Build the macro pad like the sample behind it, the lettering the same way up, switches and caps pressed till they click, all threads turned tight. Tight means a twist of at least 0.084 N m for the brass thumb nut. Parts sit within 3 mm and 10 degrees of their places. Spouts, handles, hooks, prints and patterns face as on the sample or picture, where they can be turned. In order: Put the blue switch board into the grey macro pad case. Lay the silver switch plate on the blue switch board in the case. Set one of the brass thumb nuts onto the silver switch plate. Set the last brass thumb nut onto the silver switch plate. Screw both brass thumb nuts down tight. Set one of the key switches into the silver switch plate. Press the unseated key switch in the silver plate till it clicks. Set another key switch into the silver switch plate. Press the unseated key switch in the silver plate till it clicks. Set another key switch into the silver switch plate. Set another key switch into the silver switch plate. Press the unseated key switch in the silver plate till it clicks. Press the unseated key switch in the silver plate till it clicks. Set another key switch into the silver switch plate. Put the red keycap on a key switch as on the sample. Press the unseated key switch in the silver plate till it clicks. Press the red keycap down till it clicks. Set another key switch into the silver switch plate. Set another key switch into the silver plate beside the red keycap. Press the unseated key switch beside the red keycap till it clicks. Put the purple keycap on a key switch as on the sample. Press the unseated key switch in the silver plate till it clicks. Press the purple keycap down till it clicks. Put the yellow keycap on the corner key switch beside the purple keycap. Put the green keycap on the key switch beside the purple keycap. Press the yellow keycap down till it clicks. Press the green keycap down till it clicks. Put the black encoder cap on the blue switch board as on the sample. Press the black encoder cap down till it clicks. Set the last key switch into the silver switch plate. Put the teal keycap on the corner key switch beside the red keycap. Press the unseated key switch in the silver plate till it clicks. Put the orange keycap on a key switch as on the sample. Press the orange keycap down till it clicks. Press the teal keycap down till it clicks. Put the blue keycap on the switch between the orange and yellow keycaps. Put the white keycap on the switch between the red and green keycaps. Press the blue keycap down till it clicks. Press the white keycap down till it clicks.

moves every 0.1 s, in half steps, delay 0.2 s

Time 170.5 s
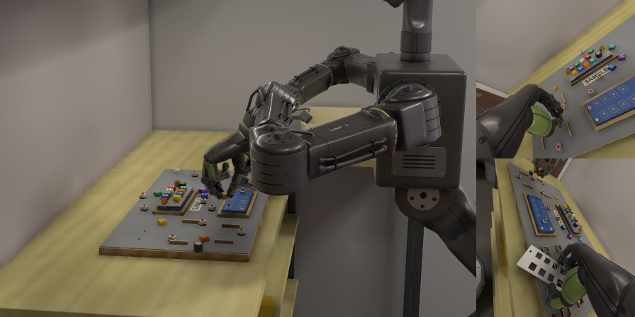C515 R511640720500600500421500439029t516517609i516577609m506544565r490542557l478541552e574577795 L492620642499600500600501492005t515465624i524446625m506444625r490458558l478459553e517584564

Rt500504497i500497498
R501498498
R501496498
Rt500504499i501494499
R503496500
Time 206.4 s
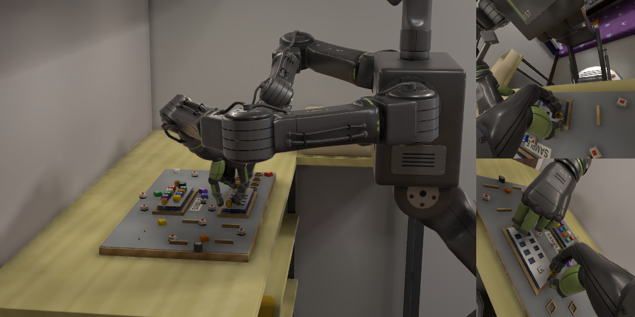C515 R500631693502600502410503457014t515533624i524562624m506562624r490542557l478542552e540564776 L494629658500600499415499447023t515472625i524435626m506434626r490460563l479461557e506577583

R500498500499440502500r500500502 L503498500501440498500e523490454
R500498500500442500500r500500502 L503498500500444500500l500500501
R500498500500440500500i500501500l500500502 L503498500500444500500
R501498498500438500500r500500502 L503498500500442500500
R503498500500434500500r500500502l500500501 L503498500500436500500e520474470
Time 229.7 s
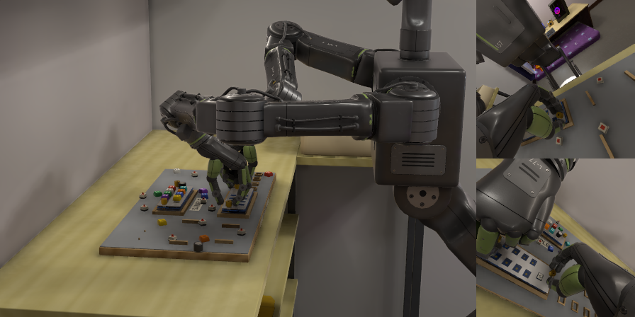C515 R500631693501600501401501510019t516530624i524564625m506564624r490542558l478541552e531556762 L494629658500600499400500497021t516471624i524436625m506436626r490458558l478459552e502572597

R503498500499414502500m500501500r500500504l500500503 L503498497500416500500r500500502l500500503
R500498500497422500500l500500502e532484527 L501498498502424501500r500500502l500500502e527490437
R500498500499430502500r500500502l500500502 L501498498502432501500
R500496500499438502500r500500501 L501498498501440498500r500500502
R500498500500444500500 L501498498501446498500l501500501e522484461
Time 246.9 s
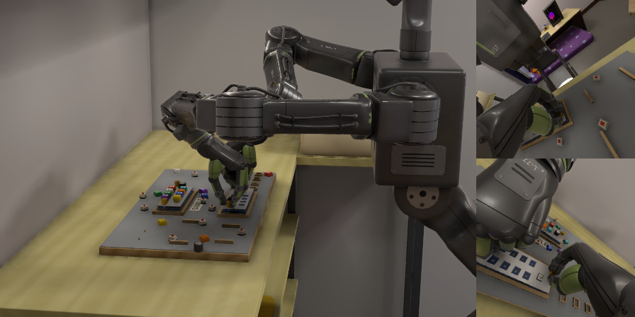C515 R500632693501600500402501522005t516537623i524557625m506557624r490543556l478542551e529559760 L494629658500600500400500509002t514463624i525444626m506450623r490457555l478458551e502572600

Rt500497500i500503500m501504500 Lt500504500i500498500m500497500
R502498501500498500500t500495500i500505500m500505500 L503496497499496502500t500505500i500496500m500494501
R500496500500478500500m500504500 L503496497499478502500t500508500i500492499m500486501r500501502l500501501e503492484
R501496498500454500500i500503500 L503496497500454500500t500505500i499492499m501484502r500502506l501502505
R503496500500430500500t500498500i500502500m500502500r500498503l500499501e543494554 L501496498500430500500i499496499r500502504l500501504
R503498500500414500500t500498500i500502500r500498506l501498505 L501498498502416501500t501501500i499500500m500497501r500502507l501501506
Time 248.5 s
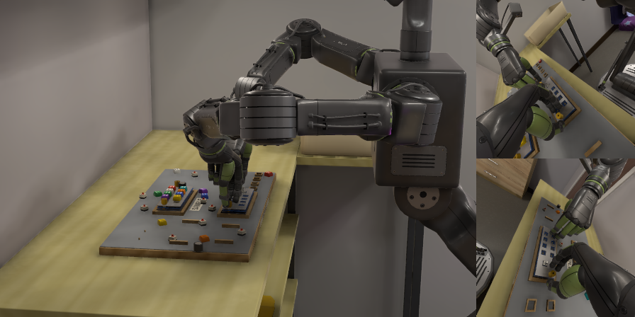C515 R500631693502600502461502408022t515528624i524565625m507565625r490540565l479538558e543558777 L494629658500600499471499404022t515472624i524435625m506434625r490460566l478461559e513566569

R501498498500436500500l500501501 L503498500500438500500
R501498498500442500500 L504496501500444500500
R503500500500442500500e469518469 L506498499500446500500e504494498
R503498500500440500500 L504500501500442500500e496532492
R501498498500434500500 L501500498500434500500
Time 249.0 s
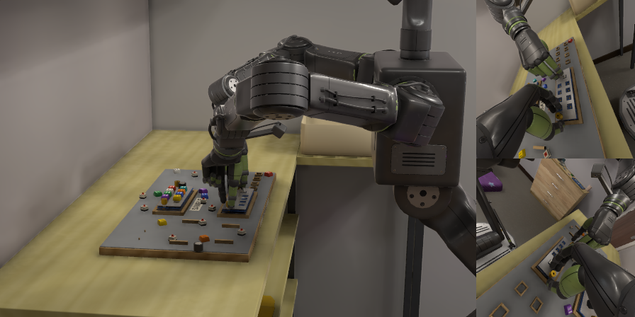C515 R500631693502600501519501402022t515528624i524565625m507565625r490540566l479539559e537568773 L495629658500600499528499404022t515472624i524435625m506434625r490460566l478461559e517553567

R501500498500428500500 L500496500500426500500
R501500498500418500500t500501500e456506434 L500498503500418500500t500499500i499501500
R503500500502408501500t501506499i499498500m500499500r500500499l500500499 L502498504500408500500t500495499i499503499m500502499r500500499l500500499
R503502500502412501500t501509498i499497499m500499500r500500497l501500497 L502498504500412503500t500496500i500505500m500504500r500500501l501500500
R503500500500428500500t501510498i499496499m500498500e472496440 L503498503499428502500r500500501
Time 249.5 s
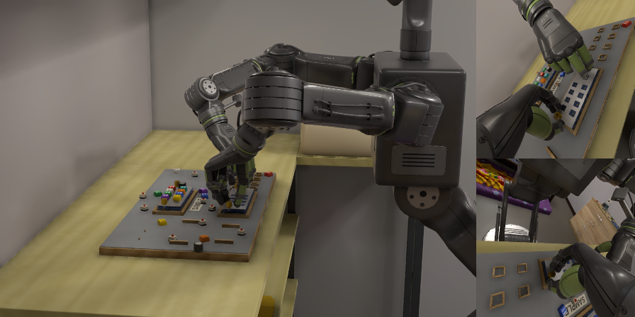C515 R500631693502600501576499435020t515528624i524565625m506562624r490540566l479539560e527571760 L495630658500600499581500441022t515472624i524435625m506434625r490460566l478461559e514559570

R502498501500452500500i500496499m500497499r500500497l501501497 L502498501500452500500t500498501i500503501m500503501l500500501e480498551
R503498500502478501500t500507498r500500497l501500498 Lt500497500i500504500m500504500
R503498500502508501500i500498500m500498500r500500497l500500498 L503498500499508502500t500497500i500505500m500505500
R504500501502536501500t500506498i500498500m500498500r500500497l500500498 L504502498498534499500t500496500i500506500m500505500
R504500501502562501500r500500497l500500498 L503500500498560499500i500505500m500499500
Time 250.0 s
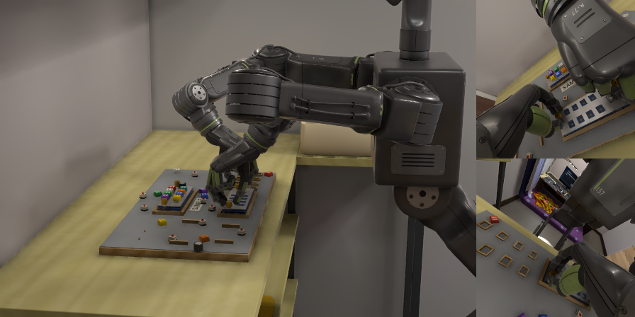C515 R500631693502600501599498485010t516535623i523559624m506560623r490540562l479540556e520570747 L494629658499600500600501492012t515467624i524441626m506439625r490460566l479461560e507560584

R504500501500586500500t501507499m500498500l500501498 L503500500500584500500t499501500i500506500m500499500e536498426
R504500501500594500500t501507498r500501498l500501498 L504500498500592500500t500497499i499502499m500503499r500500499l501500499
R506500502500590500500t502508498i500498500e544494568 L501498498500586500500t500492497i499502498m500507497r500500497l501500498
R504500501500582500500t502508498m500498500r499501498l500501499 L501498498501576498500t501489496i498504497m500507497l501500497
R504498501500572500500t503508498r499501499l500501499 L501496498503566500500t500490497r500500497
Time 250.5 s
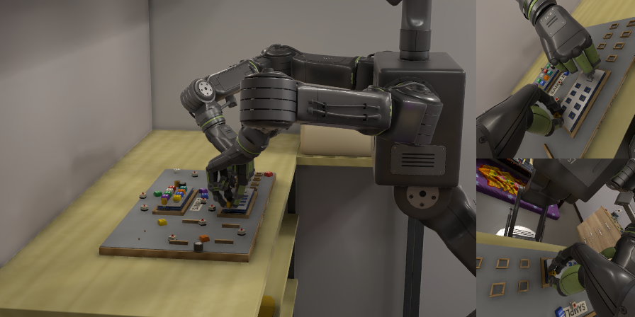C515 R500632693502600502574500432007t514536623i523558624m506558624r491540558l479540552e527571760 L495630658499600498578499437006t516465624i524447626m506440626r490460566l479461560e514560570

R504498501499566502500t504508498i499498500m500496499 L500496500503562500500t498493498m500504499r500500497l500500497
R504498501499562502500t505508498i499497499r500502499e535482537 L499496502502560501500t497495498i499504498r500500497
R504500501498562499500t506508498m499495498 L499496502500560503500m500503499r500500497l500500498e493540496
R504500498500566500500t507508498 L498498499500564500500t496493498i500503499r500500497l500499498
R504498498499568502500e527456517 L500496497500564500500t496491498l501499498
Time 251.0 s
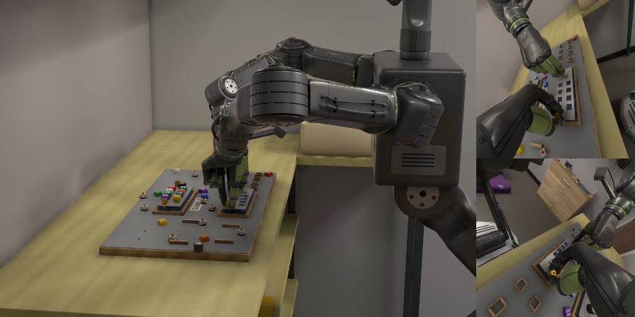C515 R500632693502600502517501401006t512537623i523558625m507558625r490542556l478542551e537568773 L495630658500600499525499403004t518464624i523447625m507442625r490460561l479461555e517557566

R503498500499566502500 L498496499502564501500t495491497m499504498r500499498l500499498
R503498500500562500500 L499498502500562500500i499503499r500499498l500499498
R503498500498558499500t505505499i500499500m500497499e507472498 L499498502500558500500t493492497
R503498500498556499500i500500501e505496504 L499496502500558500500t491493497r499499499
R503500503500560500500t501505499m500495498 L499498502499560502500r499499499l500499499
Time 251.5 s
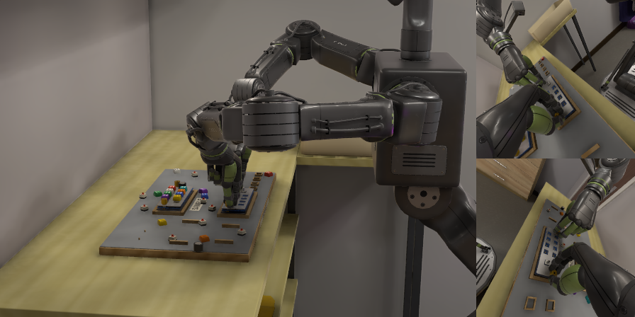C515 R501632693502600502457503410005t514537623i523556624m506559625r490543556l478542551e543556776 L495630658500600500467500406001t520462624i524447625m506444625r490459558l479459552e513569569

R502500501502566501500i500501500m500494497 L500498503499564502500e475510552
R500498500500572500500t500506498i499499499m500493497 L499496502499572502500
R500498500500580500500t501507497i499498499 L500498503499580502500t492492497r500498499e472504573
R500498500500590500500 L500498503499588502500
R502498501500590500500t501505499i500499500m500494498 L500496503497588500500e478494586
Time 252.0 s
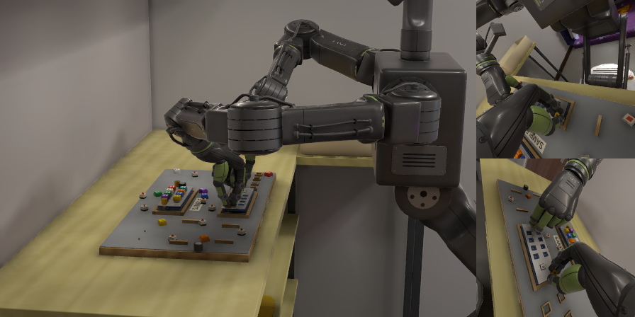C515 R501632693502600501414502449006t517538624i523557624m506559625r490543556l478542551e541558775 L494630658500600500420500440002t519462624i524446625m505444625r490459556l478458551e507573581

R500498503502576501500t501504499i500501500 L503498503497576500500e485488571
R502498504502556501500 L504496501497554500500t499491497m501503499
R503498503502528501500t501506498i500499500m500496498 L504496501497528500500
hold
Lt497492497i498508497m500501499
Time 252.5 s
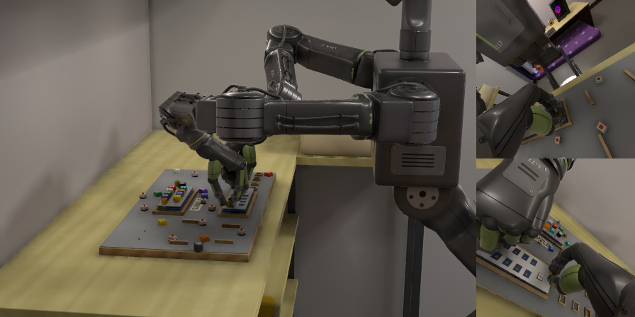C515 R500632693501600500402501518006t516536624i523557625m506557625r490543556l478542551e529559761 L494629658500600500400500505003t518463624i525443626m505446624r490457556l478458551e502572599

Rt502508498i499497499m499496498 Lt497491497
Rt501505499i499498499m500497499 Lt498495498i499505498
R501496498t500501500i500499500m500499500 L503496500t500499500i500501500m501500500
Rt500498500i500502500m500502500 Lt500502500i500498500m500498500
Rt500496500i500504500m500504500 L502496501t500504500i500496500m500496500
R501496498500492500500t500494500i500507500m500506500r500499501l500499501 L503496500500492500500t498508500i500491499m500491500r500501501l500501501
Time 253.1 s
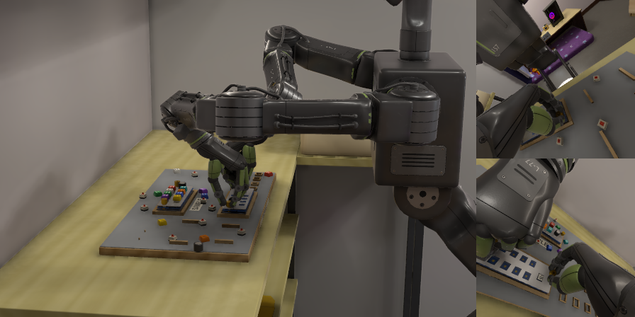C515 R500631693501600501402501522007t516536624i524558625m507558625r490543556l478542551e528559760 L494629658500600499400500509005t520464624i525442626m506446624r490457556l478458551e502572600

R501496498500470500500t500494500i500507500r500499502 L501496498502470501500t497507500i500491499m500489501r500501502l500500503
R503498500498446499500i500504500r500498506l501498505e534496547 L501498498502448501500t497504500i499495499m500493501r500502506l500501504e507496457
R504498501498424499500t499498500i500501500r500499504l501499504 L501498498500426500500t497501500i499500500r500501504l501502506
R503496500499414502500m500501500l501498504 L501498498500414500500r500501507
R503498500499416502500r500498503l500499504e547494547 L501498498500418500500r500501505l500501502e522494427
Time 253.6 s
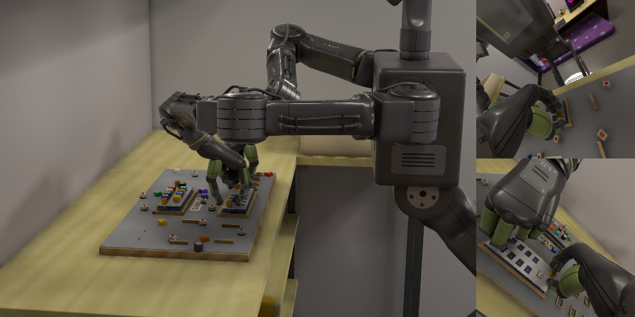C515 R500631693502600501400502492021t516529624i524566625m506564625r490541560l479540554e532559765 L494629658500600499402499480023t517471624i525433625m506435625r490459560l478459554e503572595

R503498500500422500500r500498503 L503498497503424500500r500501503l500500502
R503498500498428499500r500499503 L501496496503432500500r500500502
R500498500497434500500t500501500r500501503 L501498496500438500500i500501500r500500501l501501502e523486454
R499496502499440502500t501508498i499497499m500497499r500501501 L501500498500440500500t500493498i499504499m500503499r500500499l501500500
R502498501499446502500t500504500i500496500m500496500r500501501 L503498500500446500500t500496500i500505500m500504500r500500501l501500501
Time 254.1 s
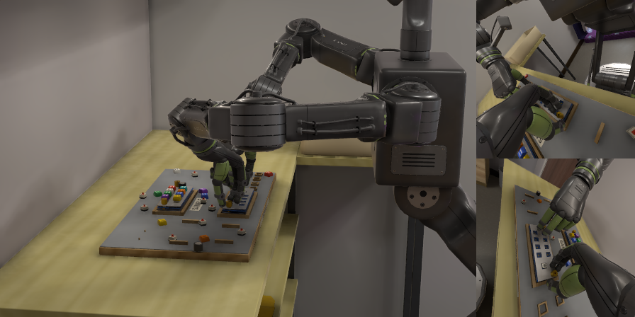C515 R501632693503600502432503427022t515529624i524565625m507565625r490539564l478539559e543556776 L494629658500600500440500420022t515471624i524434625m506435625r490460566l478460559e509570576

R501498498499456502500t500503501e495516503 L503496500500458500500r500500501
R503500500500470500500m500497501 L503498500500472500500i500504500m500503501r500500501
R503498500500486500500t500503500i500496500m500496500 Lt500498501i500505500m500504501
R503500500500496500500t500505500m500496500 Lt500497500i500505500m500504500
Rt500505500i500496500m500495500 L503498500502500501500t500496500i500505500m500505500
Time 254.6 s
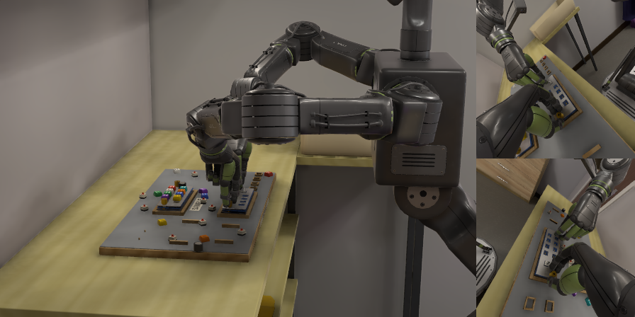C515 R501632693502600501466502406013t515533625i524561625m507561625r490540566l478539559e543558777 L494629658500600499476499403013t515467624i524441625m506439625r490460567l479461560e513565568

R503498500500504500500t500499500i500496500m499500500 L501498498502504501500t500495500i500499500m500505500
R503498500500516500500t500499499i500496500m500500499 L501500498500516500500t499500500m500505500
R503500500500530500500i500496500 L502500501500530500500t500501500m500505500
R503500500500544500500i500495501e503484497 L502500501500544500500t500492497i499507498m500503498r500500499l500500499
R503500500501554498500t500501500i500498500e500498500 L502500501500552500500t501484495i498510498m500504497r500500497l500500497
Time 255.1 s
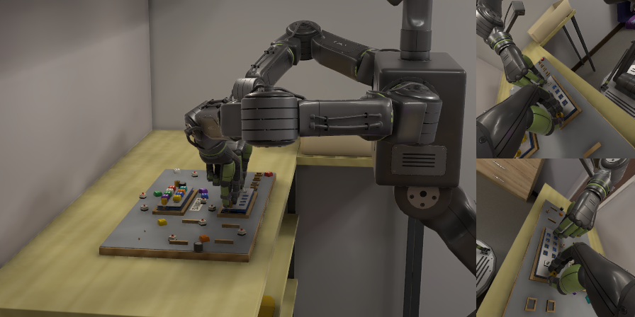C515 R501632693502600501459502409008t515534624i524555625m506560625r490540566l478539559e543558777 L494629658500600500468500405007t515465625i524441626m506446626r490460567l479461560e513567569

R503500500501560498500t501509498i499497498m499495498r500500499l500501499 L502500501500558500500t501487496i498508498m500502498
R503500500502566501500t501517494i498494496m499491496r500500497l501501498 L502500501500564500500t501486495i498509497m500503498r500500497l501500497e474506556
R500500500502572501500t502521492i498492496m499488495l501501497 L502500501499570502500t501485495i498511496m500504498r500500497l501500498
R500498500500578500500t502519492r500500497 L502498501499576502500t501483494i498512495m500504498r500500497l501500498
R497498500500586500500m499487495r500500497l500500498 L503498503498584499500t500481493i497513495m500504498r500500497l500500498
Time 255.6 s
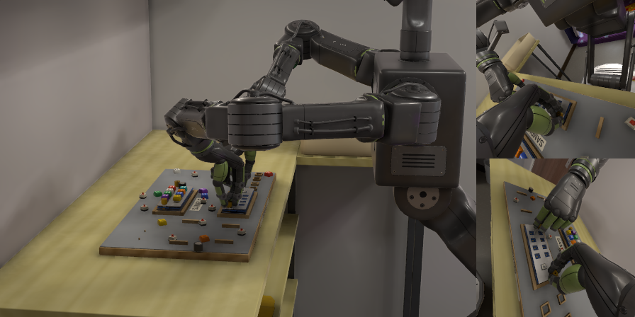C515 R501632693502600501417502444002t515539623i523551624m506560625r490540564l479540558e542557776 L494630658500600500424500436002t516463624i524442626m506448624r490460563l479461557e508570579

R497498500502588501500i499497499m499486494r500500497l500500498e445500438 L503498503500584500500t499479491i496514494r500500497l500500498e480500577
R497498503502576501500r500500497l500500498 L504498501499572502500t497479491l500500498
R499498504502556501500i499500500m500485493r500500497l500501498 L503498500499554502500t495479491i496516494m500499500r500499497l500499498
R500496503500530500500 L503498500499528502500t494480492l500499498
Rt504518493i499499500m500485493r500501498l500501498
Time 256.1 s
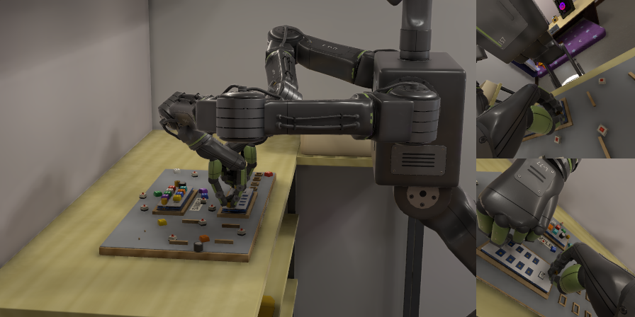C515 R500632692501600500401501513000t514540623i523547623m505560626r490540560l479540554e530560763 L494629658500600500400500501000t521461624i524441626m506453622r490460559l479460553e502572597

Lt492482492i497518493m500498502r499499499l500499499
L504498501500500500500
Rt505518493i500501500m499484492r499501499l500501499 Lt491482492r500499499l500499499
L504498501
Rt504512496m499489495r500501499 Lt494488495i498511496
R499496504t501503499i500500501m500497499r501500500l500499500 L506496502t498497499i499502499m500499500
Rt500498500i500502500m500501500r501499501 Lt500502500i500498500m500498500r499500501l500500501
R500496503t500497500i500504500m500504500r500499501 Lt500503500i500496500m500496500
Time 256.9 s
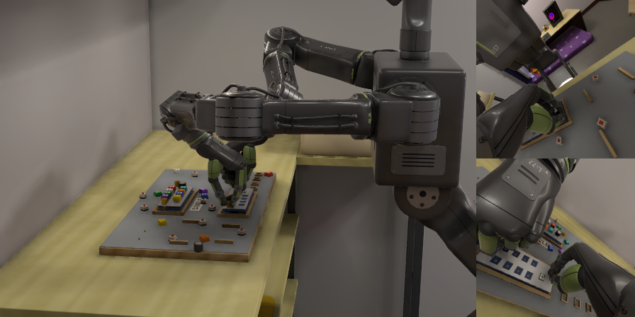C515 R500632692501600500402501521000t513540623i522546623m506561626r490542556l478542551e528560760 L493629658500600500400500509000t521460623i525442626m505453622r490458556l478458551e502572600

R500496503501494498500t501494500i501510501m500506500r500499501l501500501 L503496503499492502500t499506500i500494500m500489502r500501501l500501501
R500496503501474498500t502491500i502518502m500508499r500499504l501498503 L502496501499472502500t495510500i500492499m500482503r500500502l500500502
R501496506500450500500t502493501i502522503m500505499l501499505e534492547 L500498500502450501500t493511500i499495499m501482503r500501506l501502504e506496461
R503500505498426499500i501520502m500498499l500499503 L500500500502428501500t495505500i499499499m501492501l500501503
R504498501498412499500t501498501i500506501m500496500r499501504l500500502 L500498497500414500500t497500500m501499501r500500503l501502505
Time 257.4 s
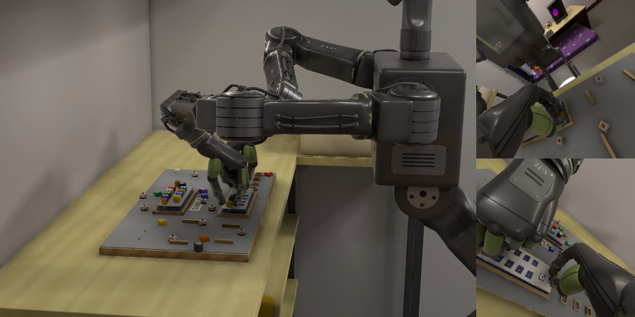C515 R500631692501600501401501513013t513533623i523554623m506568626r491540558l479540553e529560762 L494629659500600499400500500014t521468624i525436626m505443623r490459558l478459552e502572598

R504496501500414500500i500497500l500500502e549492551 L501496496500416500500i500501500r500500502l501501504e522496427
R504498501500420500500r499501503 L501498496502424501500r500500502
R503498500498428499500i500496500r500500502l500500502 L501498498502430501500r500500502e525488442
R502498501497434500500t500503500i500497501m500496500r500499502l500499502 L501498498501436498500r500500502l500500501
R499496502497440500500i500497501 L501498498501440498500t500494499i499503499m500503499r500500501l500499500
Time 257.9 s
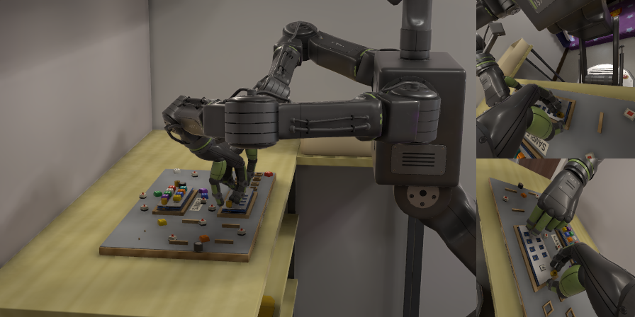C515 R501632693502600502418503442023t515528625i524567625m506566625r490541564l478540557e541558776 L494629658499600499425499433022t515472624i524434625m506435625r490460564l479461559e507571580

R500496500499446502500t500504499i500499500m500498500 L503498497500446500500t500496500i500504500m500505500r500500501l500500501e522482461
R501500498499454502500t500501500i500498500m500499500 L503498497500458500500
R503500500499468502500t500504500i500494500m500495500 L503498500502470501500t500498501i500503501m500504501
R503498503500484500500 Li500504500m500505500
R503498503t500505500i500493500m500495500 L503498500500496500500t500497500i500505500m500505500
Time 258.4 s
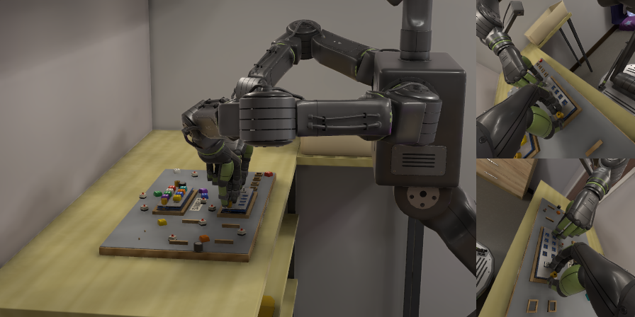C515 R501632692502600501460502408016t515532624i524564626m506562625r490540566l478539559e543558777 L494629658500600499470499405014t515468624i524438625m506439625r490460566l479461560e513566569

Rt500505500i500493499m500500499 Lt500495500i500506500m500506500
R503500500502504501500t500505500i500493499e498490496 L501498498500504500500i500503500m500505500
R503500500500516500500t500505498i499497499m500495498e501480496 L500498500500516500500t500497499m500501499l500500499
R501500498500528500500t501512495i498496498m500490497r500500497l501501498 L502500501500530500500t501489496i498506497m500504497r500500498l500500498
R503500497500542500500t501510496l501501497e503488500 L502500501500542500500t501484494i498509496m499506496r500500497l501500497
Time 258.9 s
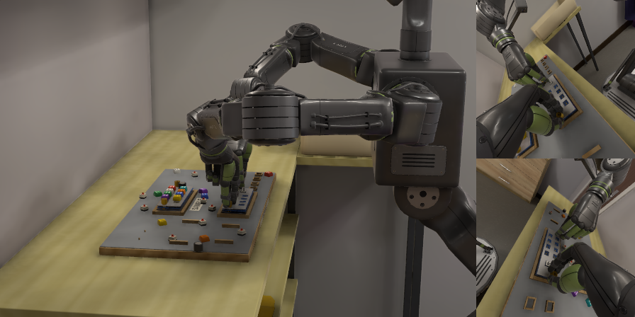C515 R501632693502600501465502406005t515537625i524553625m506561626r490540566l478539559e543559777 L494629658500600500475500403006t515465625i524442626m506446626r490460566l479461560e514566568

R504500498500552500500r500500497e502506504 L502500501500550500500r500500497
R503500500501560498500t501512496i500497499m499490496r500500497l501501498 L500500503499558502500t501485495i498510497m499506498r500500497l501499497
R503500500501564498500t502515495m499489495r500500497l501501498 L503498503499562502500m500504499r500500497e476508550
R500500500500570500500t503517494i499497499m498487494r500500497l500500498 L503498503500568500500t501484494i498512495m500502499r500500497l501500498
R500500500500578500500t505519492i499497498m498485493r500500497l500500498 L503500503500576500500t500482493i498514495r500500497l500500498e474504572
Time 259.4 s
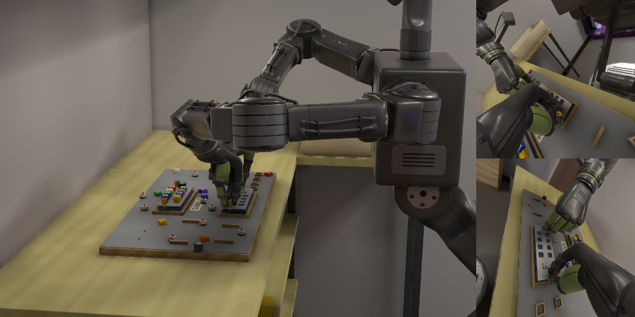C515 R501632692502600501430503428002t514538624i523550624m507560626r490540562l479540556e543557777 L494630658500600500438500421002t516463624i524442626m505450623r490460563l479461557e509570576

R500500500500588500500t505520492m499484493l500500498 L503498503500584500500t499484494i498513495m500499500l500500498
R498498499502590501500t505520492m500483493r500501497l500501498e443500437 L503498503500586500500t499482493r500499497l500500498
R497498500502576501500i500500501m499482492l500501498 L503498503500574500500t498481492i496515494m501499501l500499498
R499500502502558501500t503517493i501504502 L504498501499556502500t496480492
R500500503501532498500t505520492m498481491r500501499l500501499 L506498502499530502500t494481492i496517493m501497502r500499499l500499499
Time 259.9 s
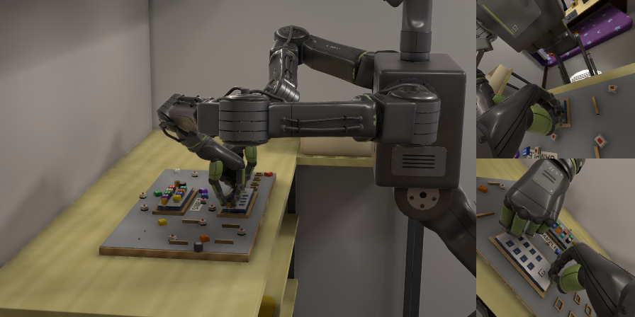C515 R500632692501600500400501495000t515540623i522545621m507561627r490540558l479540553e533560767 L494629658500600500402500482000t519462624i525442626m505453622r490460558l479460553e503572594

Rm500483491 L504498501m500495503l500499499
Rm501483491r500502499 L504498501499502502500
Ri501505503 Lt493481491r499499499
Rt505514495i501503502m500487494 Lt495486494i496510496m501496502r500499499
R500498503t501504499i500501501m498495498r500499500 L504498501t499496499i499503499m500499501r501500500
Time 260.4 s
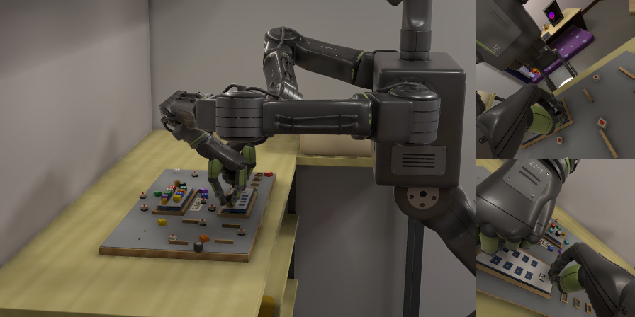C515 R500631692501600501402501521000t512540623i522544621m506560627r490542556l478542551e528560760 L494629658500600500400500509000t520461624i526443626m505455621r490458557l478459551e502572600

Rt499499500i500502500m498500500 Lt501501500i500499500m500499500r500501501
R500498503t499497500i501504500m499502500 Lt500503500i501497500m500496500
R500498503500496500500t500495499i502509501m499504499r500500501 L503496500500494500500t499505500i500495500m500492501l500500501
R500498503500476500500t501491500i503519504m500507499r500499504l500500503 L503496500500474500500t496510500i500492499m501480503r500502503l500501501
R500498503500450500500t502492501i503525506m500505499l500498505e532494545 L501498498500450500500t495509500i498494499m501478504r500501506l501502505e504496461
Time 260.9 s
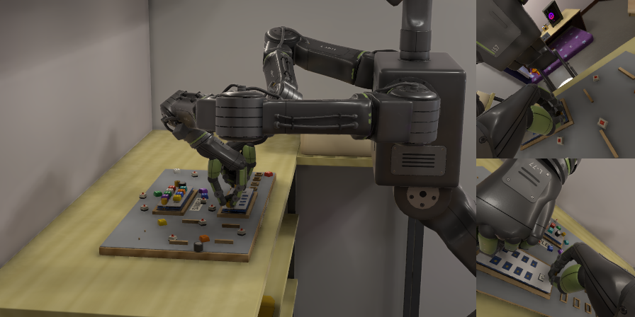C515 R500631692501600501402501521000t512537624i521543620m506562627r490542556l478542551e528560760 L494629659500600499400500509001t521463624i526441626m505455620r490459557l478458551e502572600

R502498504498428499500t502495501i503528506m501501499r500499507l501497504 L501498498500430500500t496504500i498497500m501488503r500500504l500501503
R498500506498414499500i502528506m501498500l501498504 L498498499499416502500m500497502r500501503l500501502
R502500501500412500500i500505501r500500504l501499504e550494552 L498498499500416500500m500502501r500500502l500500502e519494424
R504496501499420502500i499494500m500499500l500500503 L503498497502422501500i500501500r500500502
R503496500497428500500i499490499r499500502 L503496497502430501500r500500502
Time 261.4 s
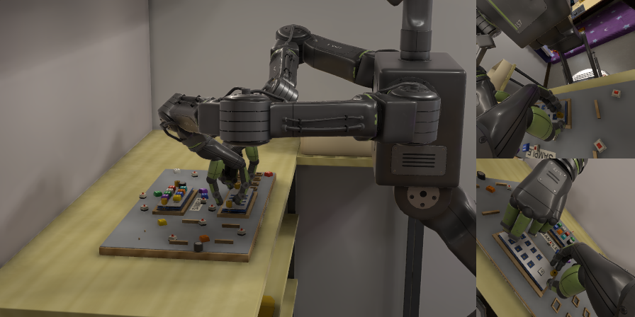C515 R500632693502600501404502472026t514529624i525573625m506567625r491540563l479539556e537560772 L494629659500600499409499459024t516472624i524434625m506433625r490460562l478460555e504572588

R502496501498432499500t500503500i500494500m500496500l500500501 L503498497500436500500t499499501i500502500r500500503l501501503e524488450
R500496500499438502500i500495500r500500501 L501500498500440500500t500495499i499503499m500503499r500499501
R498498499497444503500t500504500i500496500m500494500 L501498498502446501500t500496500i500505500m500505500r500499501
R500500500499454502500t500504500i500495500m500494499 L503498500502456501500t500496500
R502498501500466500500t500504500i500495500m500494499 L503498500500468500500i500504501m500504501e511486483
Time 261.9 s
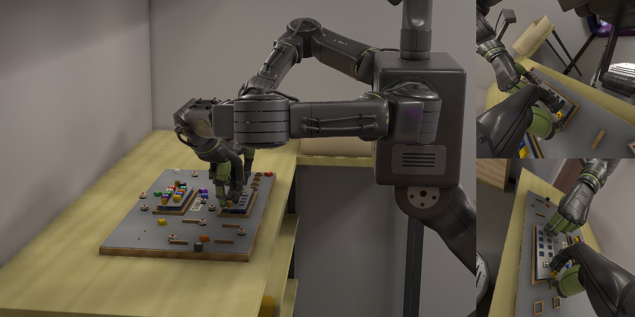C515 R501632693502600502443503418019t515531624i524565625m506563626r490540566l479539560e543556777 L494629658500600499453499412020t515470624i524436625m506436625r490460566l479461559e511568573

R504498501500482500500t500504500i500495500m500499500 L503498500500484500500t500497500i500505500m500505500
Rt500504500i500495500 Lt500496500i500506500m500505500
Rt500499500i500495500 Li500507499m500506499
R503498500500504500500i500495500m500499499 L501498498500502500500t500501500i499501499m500505500
R501500498500514500500i500494500 L501500498500514500500t500498499i499503499m500501499
